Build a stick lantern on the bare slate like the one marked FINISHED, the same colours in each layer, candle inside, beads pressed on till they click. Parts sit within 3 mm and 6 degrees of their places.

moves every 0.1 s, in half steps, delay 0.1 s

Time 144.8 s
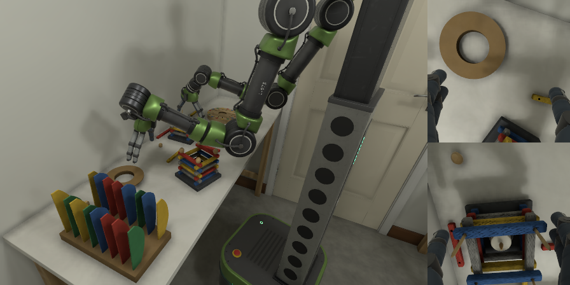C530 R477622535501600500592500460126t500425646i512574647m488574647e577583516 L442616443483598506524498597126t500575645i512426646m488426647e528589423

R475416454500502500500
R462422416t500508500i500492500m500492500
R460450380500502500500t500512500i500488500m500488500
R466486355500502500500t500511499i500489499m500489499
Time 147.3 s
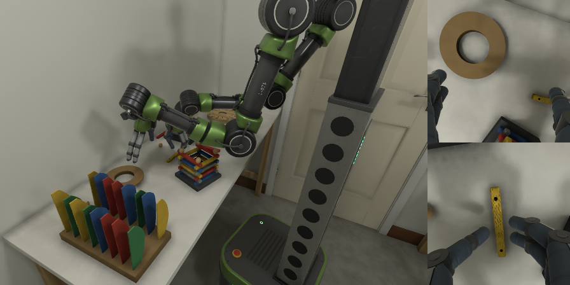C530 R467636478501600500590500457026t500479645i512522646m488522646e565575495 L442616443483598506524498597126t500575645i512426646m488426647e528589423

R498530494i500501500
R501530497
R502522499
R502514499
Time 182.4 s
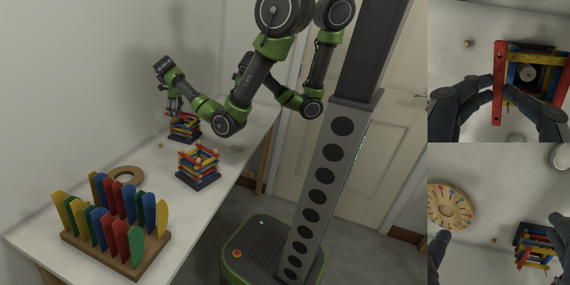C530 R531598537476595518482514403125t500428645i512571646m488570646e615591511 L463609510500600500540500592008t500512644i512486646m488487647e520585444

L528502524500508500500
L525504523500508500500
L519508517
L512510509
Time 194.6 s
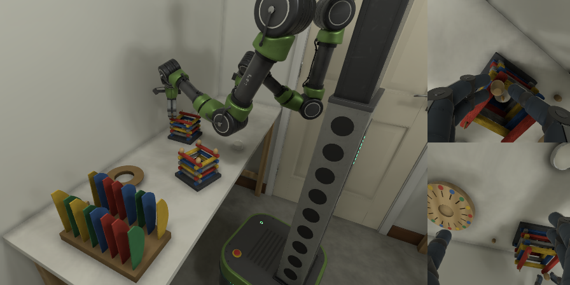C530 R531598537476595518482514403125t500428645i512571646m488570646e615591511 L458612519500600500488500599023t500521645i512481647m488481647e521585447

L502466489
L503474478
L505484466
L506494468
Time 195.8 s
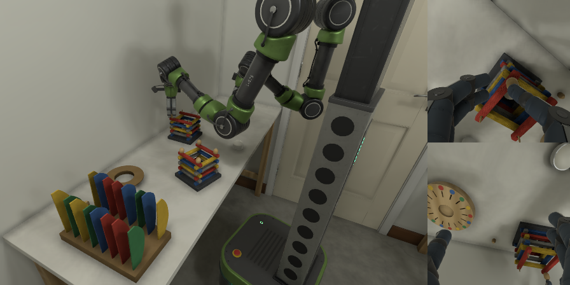C530 R531598536476595518482514403125t500428645i512571646m488570646e615591511 L458610513499600502488498599021t500519645i512481647m488481646e523586444

hold
L502520495
L503510497t500502502
L502500499
L503490501
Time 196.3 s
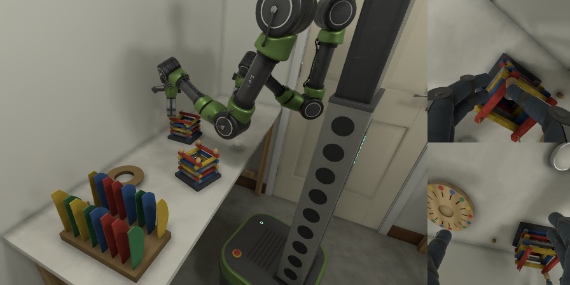C530 R531598537476595518482514403125t500428645i512571646m488570646e615591511 L458610513499600503488497599021t500519644i512481647m488481646e523586444

L502486512t500502502
L499488532
L499498540
L499514532t500499499
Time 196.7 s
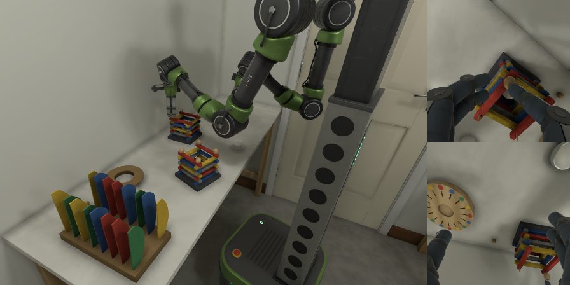C530 R531598537476595518482514403125t500428645i512571646m488570646e615592511 L458609515500600501488499599023t500521647i512481647m488481646e521585445

L501526516
L502530506
L502526499
hold
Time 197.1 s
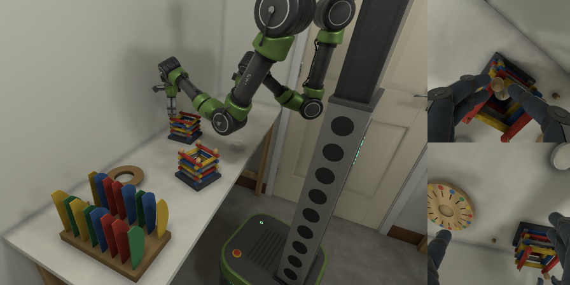C530 R531598537476595518482514403125t500428645i512571646m488570646e615591511 L458612519500600500488500599022t500520646i512481647m488481646e521584447

hold
hold
Lt500494500i500506500m500504500
hold
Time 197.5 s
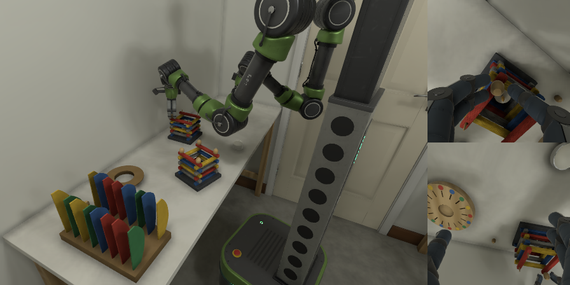C530 R531598537476595518482514403125t500428645i512571646m488570646e615591511 L458614519500600500488500599022t500520646i512481647m488481646e521585447

Lt500494500i500506500m500504501
Lt500494500i500506500m500504501
Lt500500499i500506500m500505500
Li500501499m500506499
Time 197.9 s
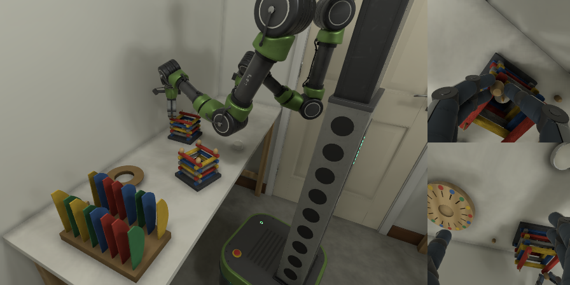C530 R531598537476595518482514403125t500428645i512571646m488570646e615591511 L458614519500600500488500599011t500515646i512487647m488485647e521585447

Lm500504499
Lt500496500i500503499m500501500
Lt500495500
L502494499
L502492499
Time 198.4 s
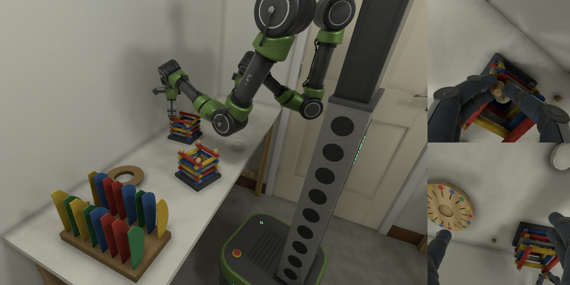C530 R531598537476595518482514403125t500428645i512571646m488570646e615591511 L458614519500600500488500599010t500515646i512489647m488488647e521585447

L502490499m500501499
L502490499
hold
hold
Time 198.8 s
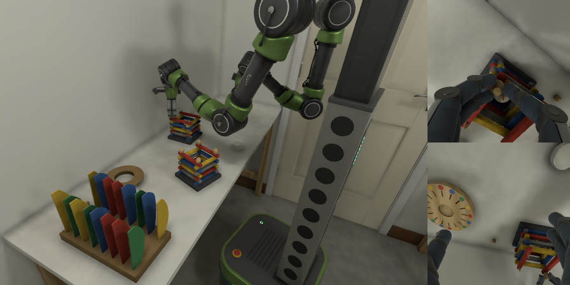C530 R531598537476595518482514403125t500428645i512571646m488570646e615591511 L457613519500600500488500599010t500514647i512488648m488487647e521585447

hold
L502496499
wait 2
Lt500499500i500501500m500501500
Lt500501500i500499500m500499500
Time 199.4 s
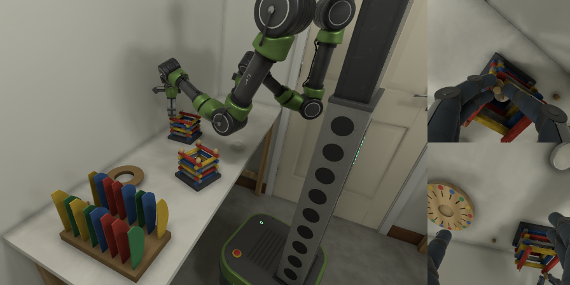C530 R531598537476595518482514403125t500428645i512571646m488570646e615591511 L457612519500600500488500599010t500514647i512488648m488487647e521584447

Lt500502500i500498500m500498500
Lt500503500i500497500m500497500
Lt500504500i500496500m500496500
Lt500505500i500494500m500495500
Lt500503499i500496499m500497500
Lt500501499
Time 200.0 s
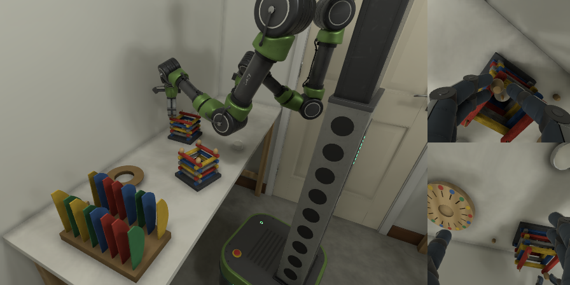C530 R531598537476595518482514403125t500428645i512571646m488570646e615591511 L458612519500600500488500599020t500519647i512483648m488482647e521584447

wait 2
L501490497
L501472496
L497462480t500501500i500499500m500499500
L491464456
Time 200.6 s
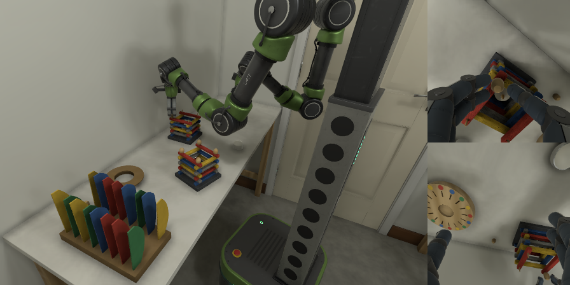C530 R531598537476595518482514403125t500428645i512571646m488570646e615591511 L457610518500600500488500599021t500520646i512482647m488482647e520584447

L483474421
L474480388
L467484363
L464486349499502498500
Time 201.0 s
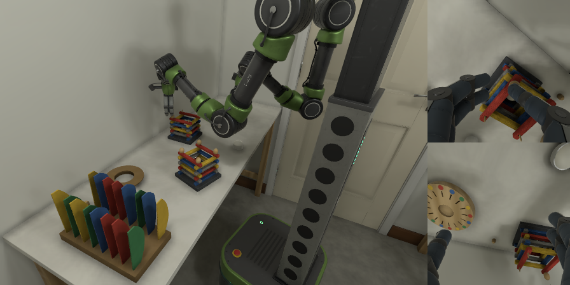C530 R531598537476595518482514403125t500428645i512571646m488570646e615591511 L455606509500600501488499599023t500520646i512481647m488481647e521585443

L462488342
L459488339
L456488337499500498500
L454488338499500496500
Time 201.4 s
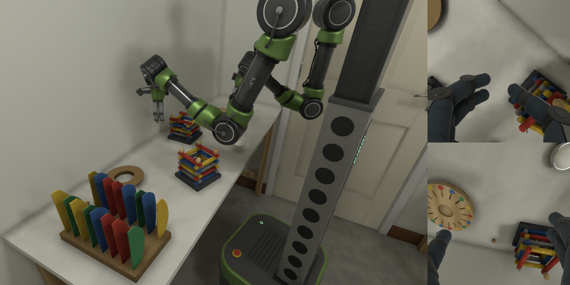C530 R531598536476595518482514403125t500428645i512571646m488570646e615591511 L449604484501600501489499599023t500520646i512481647m488481647e521587435

L450488339
L447488341
L441488343499500498500
L436486347
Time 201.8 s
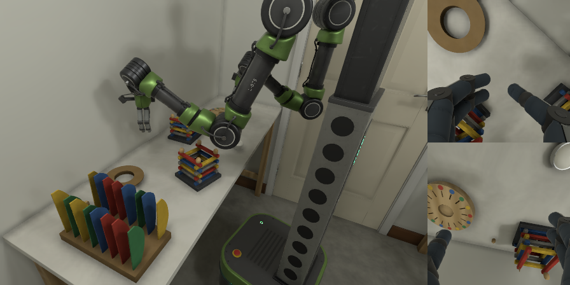C530 R531598536476595518482514403125t500428645i512571646m488570646e615591511 L440603459502600501489499599023t500520646i512481647m488481647e517586428

L426486350
L420486354501496502500
L412490357501496504500
L409496360499496504500
